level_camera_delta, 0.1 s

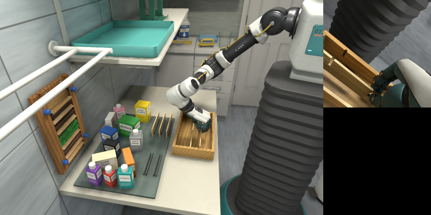R 170 628 795, 7 100 2, 99 -6 -11, 0, tips 16 40 123, 23 54 125, 7 53 125, -10 43 56, -22 42 51. Base. Camera 696, -1 54 84, 100 2 0

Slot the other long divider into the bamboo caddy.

R500505501t502528486i497484493m498488494r500500500l501500500 B500500500
